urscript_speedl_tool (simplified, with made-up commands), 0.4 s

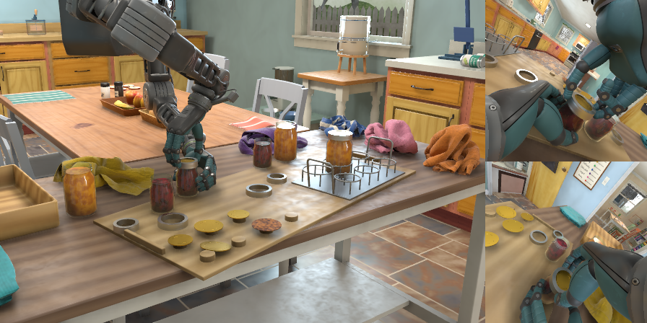R -141 394 1273, 0 100 -1, -70 -1 -71, 51, tips 15 13 124, 24 80 125, 6 79 125, -10 40 66. L -137 446 1276, -39 37 -84, -90 2 43, 51, tips 15 -13 124, 21 -79 125, 4 -79 126, -13 -77 121. Base. Camera 496, 0 30 95, 100 -1 0

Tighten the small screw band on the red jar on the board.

right: speedl(in_tool([0.003, 0.000, 0.002, -0.01, 0.00, 0.86]), a=5)
right: rq_move(166)
right: set_thumb([0.004, 0.059, -0.019])
right: set_index([-0.003, -0.036, -0.008])
right: set_middle([-0.001, -0.034, -0.011])
right: set_ring([0.000, -0.001, -0.012])
left: speedl(in_tool([0.000, 0.000, 0.000, 0.00, 0.00, 0.00]), a=5)
left: rq_move(158)
left: set_thumb([0.000, 0.000, 0.000])
left: set_index([0.000, 0.000, 0.000])
left: set_middle([0.000, 0.000, 0.000])
left: set_ring([0.000, 0.000, 0.000])
set_base([0.000, 0.000, 0.000])
